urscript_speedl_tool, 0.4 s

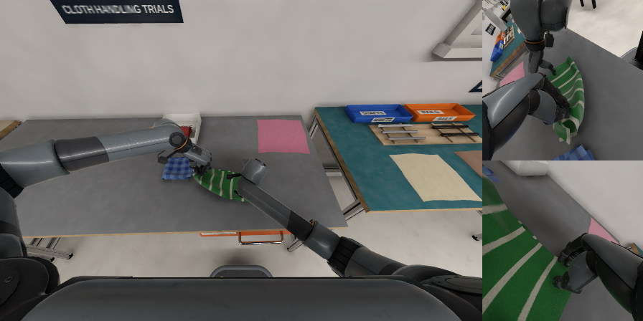R 29 643 411, 0 100 -1, -1 1 100, 30, tips 16 24 123, 26 70 125, 6 70 124, -15 71 121. L -167 555 375, -17 99 1, -99 -17 0, 0, tips 16 -37 124, 24 -52 125, 6 -51 125, -13 -47 121. Base. Head 0 52. Camera 1460, 0 79 62, 100 0 0

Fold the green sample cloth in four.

speedl(in_tool([-0.001, -0.001, 0.000, 0.00, 0.00, 0.00]), a=5) # right
rq_move(195) # right
set_thumb([0.000, 0.016, 0.000]) # right
set_index([0.000, -0.014, -0.001]) # right
set_middle([0.000, -0.012, -0.001]) # right
set_ring([0.000, -0.014, 0.000]) # right
speedl(in_tool([0.000, 0.000, 0.000, 0.00, 0.00, 0.00]), a=5) # left
rq_move(255) # left
set_thumb([0.000, 0.000, 0.000]) # left
set_index([0.000, 0.000, 0.000]) # left
set_middle([0.000, 0.000, 0.000]) # left
set_ring([0.000, 0.000, 0.000]) # left
set_base([0.000, 0.000, 0.000])
set_head([0.00, 0.00])
